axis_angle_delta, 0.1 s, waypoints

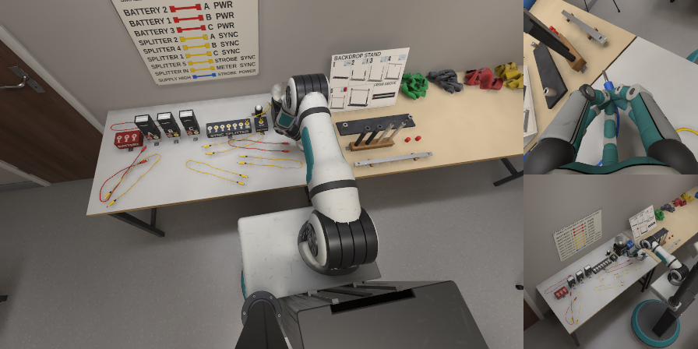R 542 -213 826, -27 -76 -58, 14 57 -81, 4, tips 0 -7 143, 9 -2 144, 8 9 143, -8 8 145, -8 -2 144. Base. Camera 5 176 1741, 44 -7 -90, -17 -99 0

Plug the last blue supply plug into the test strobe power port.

position: 0.9 1.0 0.7; rotation: -0.17 0.35 0.92 15.8; gripper: 1.5; thumb: 0.0 1.8 -1.4; index: -2.8 0.8 -2.3; middle: -1.6 -2.0 -2.0; ring: 2.1 -2.6 -2.6; little: 2.7 0.8 -2.3
base: 0.0 -0.1 0.0
